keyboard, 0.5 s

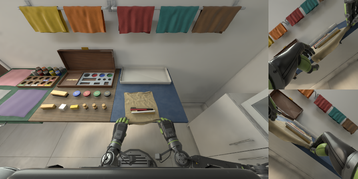R 161 588 229, -13 74 66, -14 -67 72, 0, tips 14 44 124, 21 51 126, 3 49 126, -13 47 122, -27 49 110. L -53 606 219, 14 77 63, -18 64 -75, 42, tips 15 -18 124, 21 -76 125, 4 -76 125, -13 -76 122, -27 -78 109. Base. Head 0 49. Camera 1405, 0 75 66, 100 0 0

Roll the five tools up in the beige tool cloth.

L> f4 w2
